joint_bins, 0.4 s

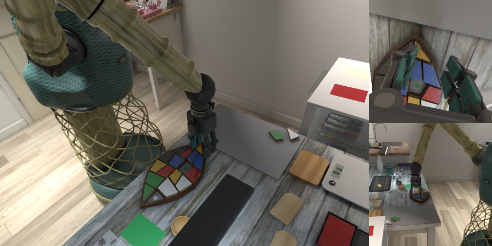R joints 140 26 13 115 -50 -38 -29, 663 -278 63, -1 -1 -100, 92 -40 0, 52. Torso joints 531. Camera 867 -811 668, -34 68 -65, 93 36 -10

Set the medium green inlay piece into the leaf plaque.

104 100 145 81 164 116 170 119 128
